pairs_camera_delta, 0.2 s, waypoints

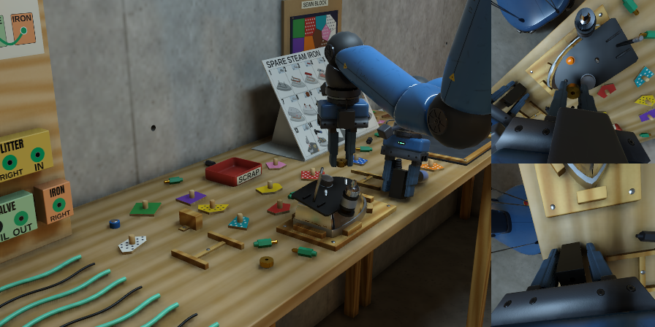R 351 59 1379, -14 98 15, -77 -20 61, 46. L 197 -9 1237, 2 95 33, -100 3 -3, 22. Base. Camera 536, -2 -94 -33

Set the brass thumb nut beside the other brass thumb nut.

R: position x=-1 y=+0 z=+0 rotation rx=-0.4 ry=+0.0 rz=+0.0 | L: position x=-65 y=+1 z=-62 rotation rx=+0.5 ry=+36.2 rz=+12.2 grip=-6 | base forward=+0 left=+1 turn_left=+0.0
